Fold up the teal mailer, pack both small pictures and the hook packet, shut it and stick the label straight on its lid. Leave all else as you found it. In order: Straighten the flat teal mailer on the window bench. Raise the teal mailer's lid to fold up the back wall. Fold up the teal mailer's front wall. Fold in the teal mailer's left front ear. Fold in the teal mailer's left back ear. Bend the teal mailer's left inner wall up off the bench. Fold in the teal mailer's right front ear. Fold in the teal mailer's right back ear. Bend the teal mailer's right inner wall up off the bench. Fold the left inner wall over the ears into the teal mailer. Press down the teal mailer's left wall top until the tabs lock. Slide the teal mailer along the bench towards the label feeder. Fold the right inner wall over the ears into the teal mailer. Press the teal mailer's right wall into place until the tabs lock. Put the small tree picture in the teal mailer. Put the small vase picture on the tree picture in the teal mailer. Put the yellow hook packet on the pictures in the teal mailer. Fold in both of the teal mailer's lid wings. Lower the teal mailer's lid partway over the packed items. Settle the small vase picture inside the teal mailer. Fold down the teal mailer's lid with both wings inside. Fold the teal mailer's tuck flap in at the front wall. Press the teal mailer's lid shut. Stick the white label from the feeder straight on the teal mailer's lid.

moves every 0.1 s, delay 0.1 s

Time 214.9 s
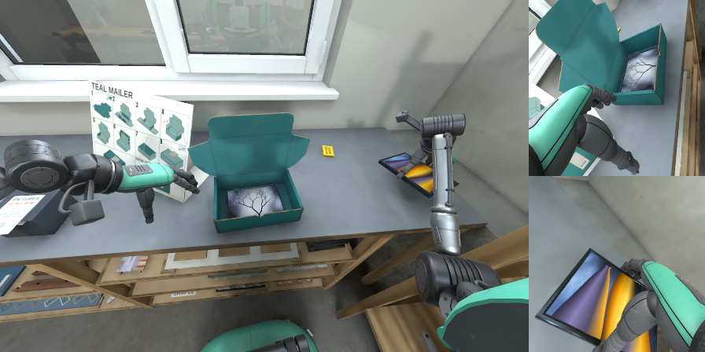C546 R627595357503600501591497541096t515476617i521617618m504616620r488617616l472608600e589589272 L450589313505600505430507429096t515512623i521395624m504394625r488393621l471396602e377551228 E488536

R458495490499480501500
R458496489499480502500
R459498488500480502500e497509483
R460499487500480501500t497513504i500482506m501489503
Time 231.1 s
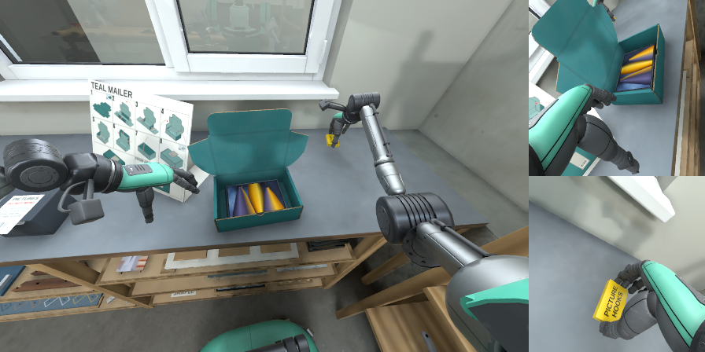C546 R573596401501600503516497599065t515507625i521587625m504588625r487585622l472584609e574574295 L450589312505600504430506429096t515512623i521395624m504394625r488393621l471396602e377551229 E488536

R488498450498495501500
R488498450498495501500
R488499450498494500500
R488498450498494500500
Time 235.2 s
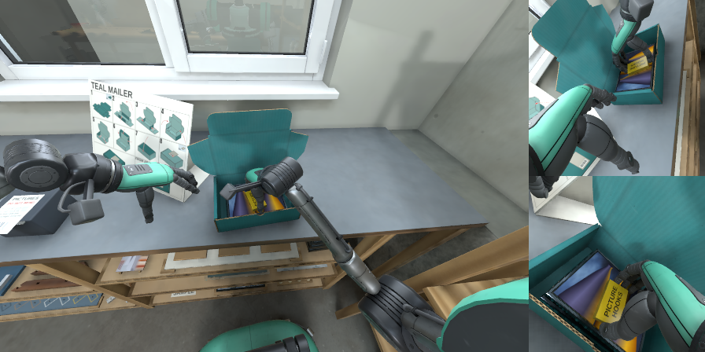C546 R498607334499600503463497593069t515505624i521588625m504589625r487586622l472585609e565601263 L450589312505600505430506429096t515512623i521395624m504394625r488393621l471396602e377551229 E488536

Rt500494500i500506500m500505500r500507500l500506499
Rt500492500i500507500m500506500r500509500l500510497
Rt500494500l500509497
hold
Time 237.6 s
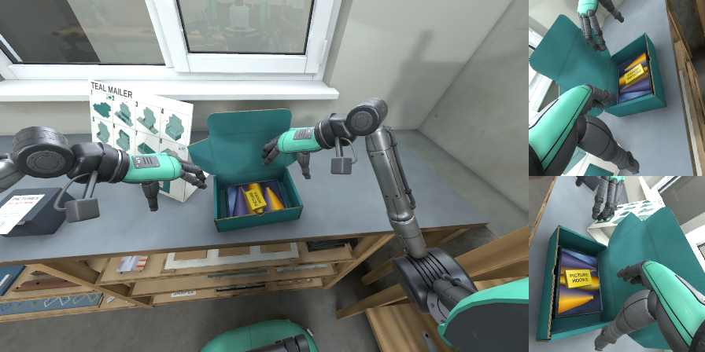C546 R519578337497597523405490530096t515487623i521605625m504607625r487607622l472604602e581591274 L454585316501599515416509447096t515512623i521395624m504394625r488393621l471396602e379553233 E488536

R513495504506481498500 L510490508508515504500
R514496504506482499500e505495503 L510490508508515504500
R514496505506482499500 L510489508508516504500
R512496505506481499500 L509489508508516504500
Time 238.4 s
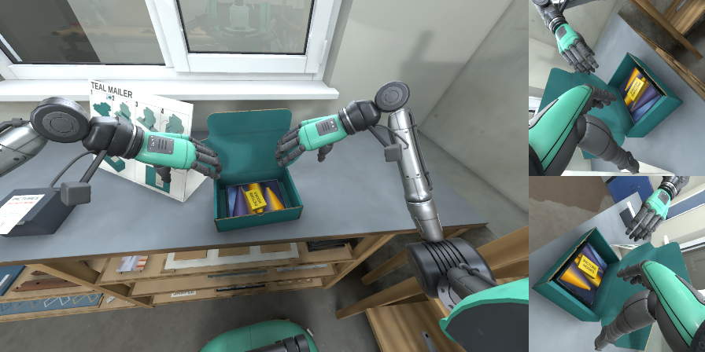C546 R529574342485592535403493475096t515487623i521605625m504607625r487607622l472604602e587585278 L461577324501593536401505490096t515512623i521395624m504394625r488393621l471396602e384555245 E488536

R509496509505480500500e511483511 L503493511506517502500
R507496510505481500500e509482512 L501494513505517502500
R505496511505481500500e508480513 L499495515505517501500
R504497511504482501500e506479513 L498496514504516501500
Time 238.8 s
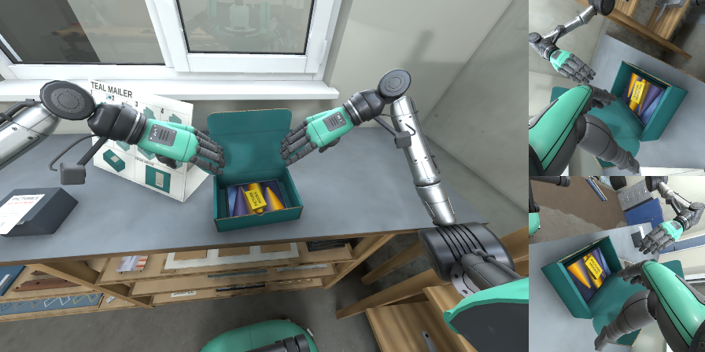C546 R532573345475590536414497449096t515487623i521605625m504607625r487607622l472604602e592578282 L463574329509590543401502515096t515512623i521395624m504394625r488393621l471396602e387555251 E488536

R503498507502488501500e504486509 L499497508502510500500
L500498503501504500500
hold
hold
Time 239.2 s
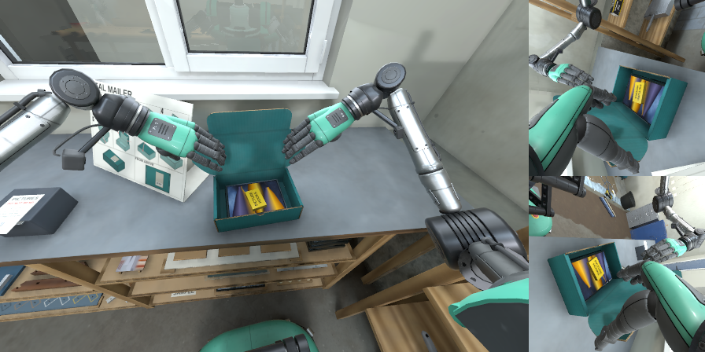C546 R532572348469589535422497437096t515487623i521605625m504607625r487607622l472604602e593572286 L462573332514589544404502527096t515512623i521395624m504394625r488393621l471396602e390555255 E488536

R496499512499499499500 L498499512499501500500
R492499524498498499500e486486520 L496499525497502500500
R489499530497497499500e485479524 L497499532497502499500
R488499526497498499500e484482521 L501499529497502499500
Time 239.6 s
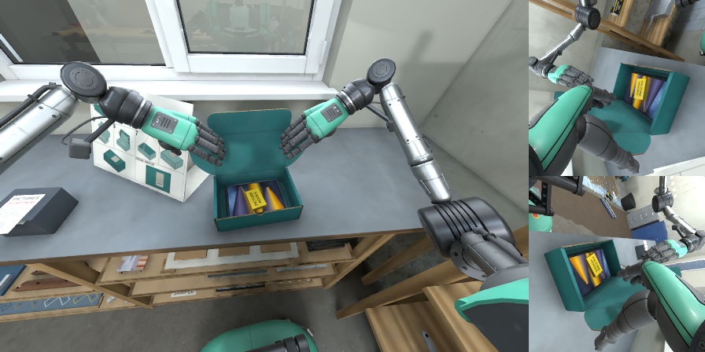C546 R530572354470590532423497436096t515487623i521605625m504607625r487607622l472604602e590570290 L461573338515590541404502529096t515512623i521395624m504394625r488393621l471396602e392555259 E488536

R481498512e484491514 L512499518
R476499498500501500500l500498501 L522498507500499501500
R481499489500508500500 L522499497501492501500
R488500487500514501500t500503501l500500501 L515499492500485499500
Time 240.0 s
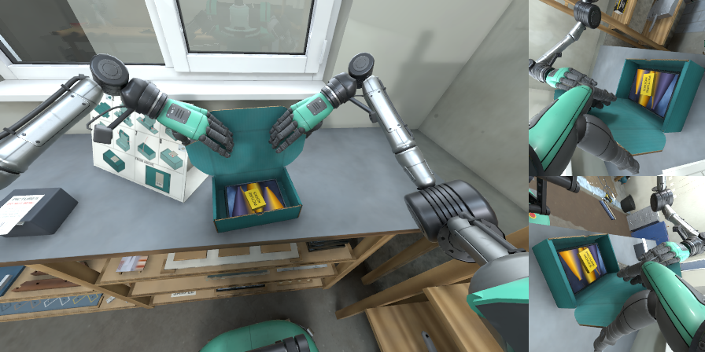C546 R523572358470591530423496436096t515484621i521605625m504607625r487607622l472603603e585566296 L467573345515591540404503529096t515513623i521395624m504394625r488393621l471396602e399554266 E488536

R493498487499517504500t500505502l500500501 L510499491500483496500
R493496488497517507500t499507503 L509497493499483492500
R493494490495515510500t499508503l499501499 L510495494499485489500t502495502
R494493492494512512500t499508503 L509493495500487486500t503494502
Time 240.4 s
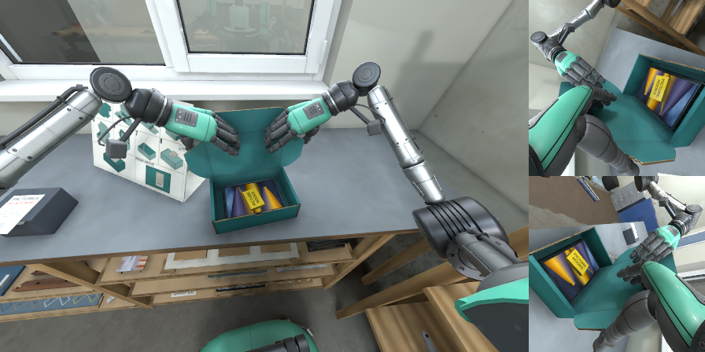C546 R520571353472590534411489456096t516485622i521605625m504607625r487607622l473602603e589571290 L471572342511590542401510506096t513517621i521395624m504394625r488393621l474395602e396556262 E488536

R495492493494508515500t499507502 L508492496500492483500t503493503
R496491493493505517500l500501500 L506492496500495481500t503493503l497500500
R497491494493502518500 L505492496501498481500t502493502
R497491495493500518500t499505501 L504492496501500481500e497515486
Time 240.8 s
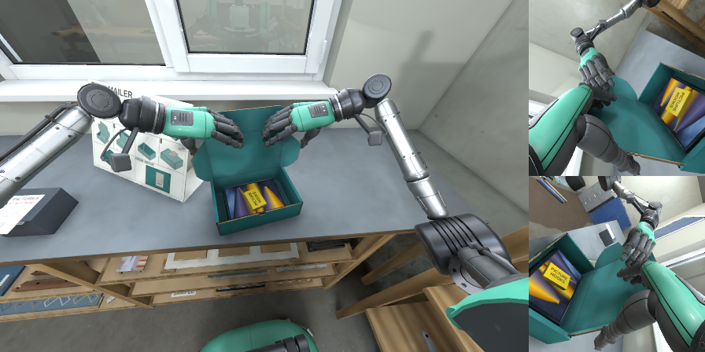C546 R518568351457585529412467467096t515488623i521605625m504607625r487607622l472605602e590576285 L474569340528586544405532496096t515514622i521395624m504394625r488393621l473396602e393560257 E488536

R498492495493497518500 L504492497500503481500t501493502e501516489
R498493495493494517500 L504493498500505481500l498498499e506518493
R498493496493492517500t499501500 L504494499500507481500t499495502e510520496
R497494497493492515500t499499500 L504495499500508483500l499497498
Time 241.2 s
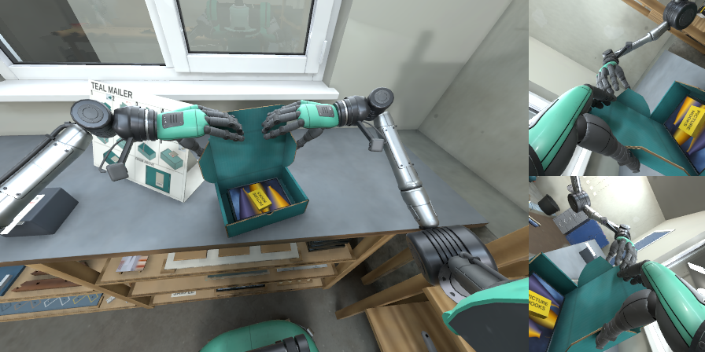C546 R516564348436575518425444466096t514490623i521605625m504607625r487607622l472605602e588581282 L477565339551575542417555501096t517511623i521395624m504394625r488393621l471397603e394567252 E488536

R497497498496495510500t499498499 L503497500500506489500
Rt500498499 L502498500t500496501
Rt500498499
Rt501500500 Ll500498499
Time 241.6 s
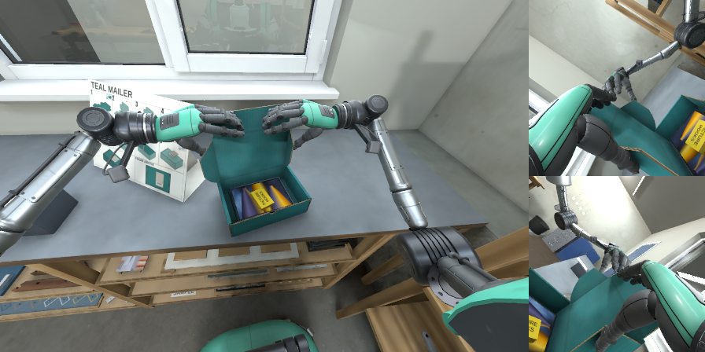C546 R515563348427567511434434465096t513484621i521605625m504607625r487607622l472605602e584583283 L478564339562568538425565506096t515513623i521395624m504394625r488393621l472396603e397572252 E488536

R500500500
Rt502501500
hold
hold
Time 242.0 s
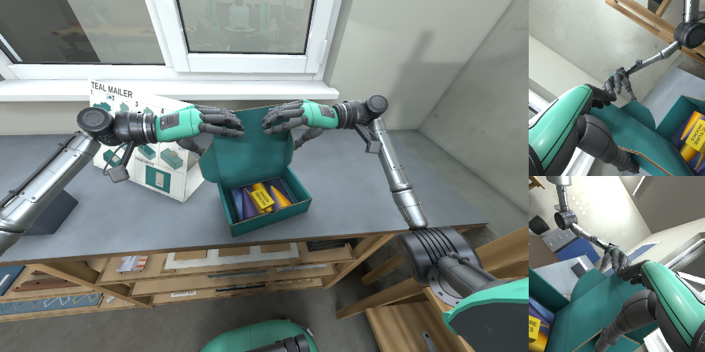C546 R515563348427567511434434465096t514482619i521605625m504607625r487607622l472605602e584583283 L478564339562568538425565506096t515512623i521395624m504394625r488393621l472394601e397572252 E488536

Rt501501501
Rt501501501
hold
Ll499501500
hold
Ll499501501
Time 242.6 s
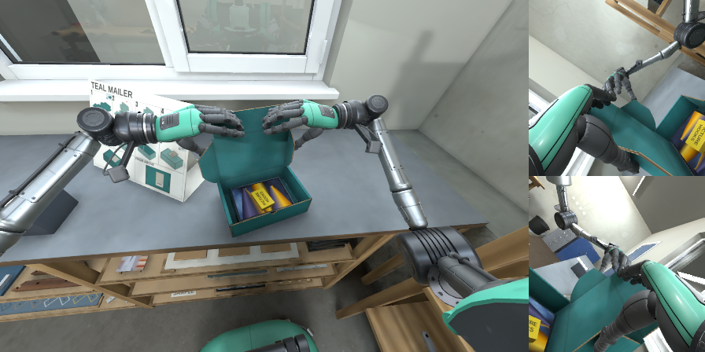C546 R515563348427567511434434465096t515482619i521605625m504607625r487607622l472605602e584583283 L478564339562568538425565506096t515512623i521395624m504394625r488393621l472395602e397572252 E488536

hold
Ll500502501
Lt501494502l500502501
hold
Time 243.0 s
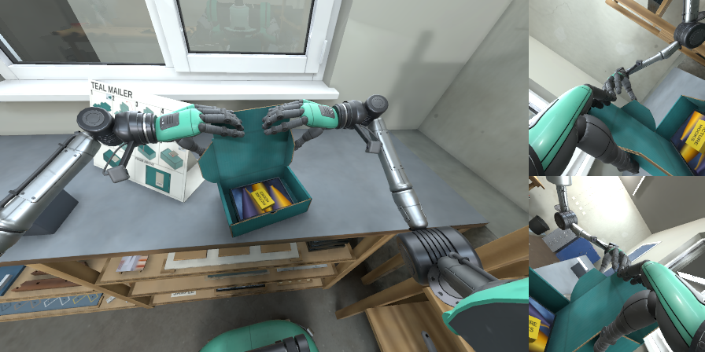C546 R515563348427567511434434465096t515482619i521605625m504607625r487607622l472605602e584583283 L478564339562568538425565506096t515512623i521395624m504394625r488393621l472396602e397572252 E488536

Ll500502501
R506500503498497500500t501506504i500495501m500495500r500495500l500497502 L500500500500499501500l500502501
R520499510495491499500t500507504i500490501m500490500r500490500l500493504 L498501500500498506500
R533499517492486498500t500507503i500489500m500488500r500489500l500491505 L497502500500497511500t501495501
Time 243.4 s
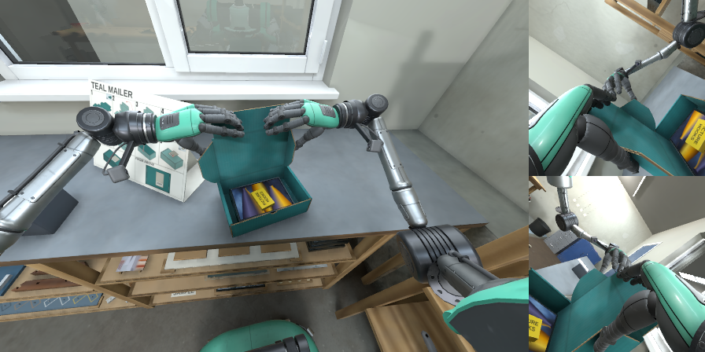C546 R516563348427568508434433464096t515484621i521600626m504604625r487604622l472603603e584583284 L478564339561569539424564506096t515511623i521395624m504394625r488393621l472396602e397572253 E488536

R539498521490485498500t500506502i500501499m500502500r500497500l500497502 L496504500500496513500
R536499521488488497500t500511503i500504500m500502500r500499500 L496505500500496513500t501499500
R528500520486495495500t500515502i500499501m500498500r500496500l500497501 L496504499500496514500t501501500
R520502518484502493500t500502500i500500499m500499500r500500499l500499501 L497504499500497514500
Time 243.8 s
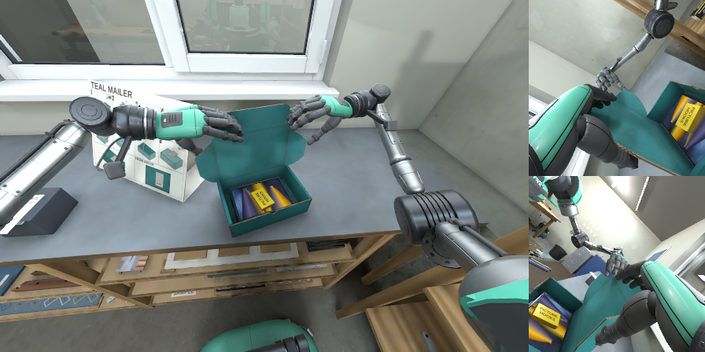C546 R531563356429569484439430463090t515495625i521598626m504600625r487597622l472597606e581570295 L476566339546579542413549502096t515507624i521395624m504394625r488393621l472397603e394567253 E488536

R514504516484506492500t500500499i500498499m500495500r500497500l500498501 L499504499499497514500t500504499
R510505514484507492500t500499499i500499499m500495500r500498500 L500505499499498513500
R506504513484508492500i500496500m500495500 L500505499500498513500t500503499
R503505512484508491500t500499500i500499500m499500500 L500506499500498514500
